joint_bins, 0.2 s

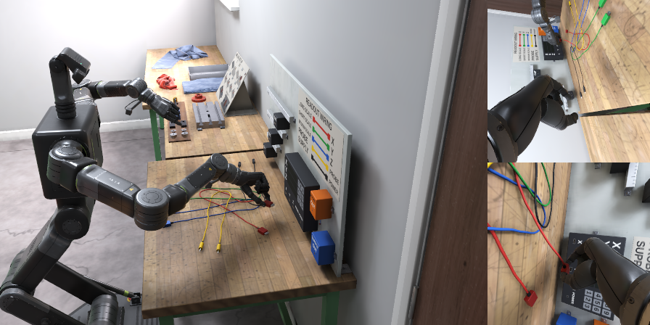R joints 76 39 -78 92 28 -58 4, 650 -211 76, 51 -51 -69, 71 71 0, 8, tips 15 30 124, 15 61 125, 7 45 63, -10 43 56, -22 42 51. L joints 95 102 -80 140 87 -44 -43, 374 325 194, 66 24 -71, -34 94 -1, 19, tips 15 -23 124, 15 -71 125, 6 -43 74, -10 -40 66, -21 -39 60. Torso joints 292. Base. Camera 374 -1554 908, 13 89 -44, 99 -16 -3

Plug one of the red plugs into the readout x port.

130 135 125 129 147 154 102 0 128 128 128 128 128 128 128 128 128 128 128 128 128 128 128 128 128 128 128 128 128 128 50 128 128 128 128 128 128 128 128 128 128 128 128 128 128 128 128 128 128 128
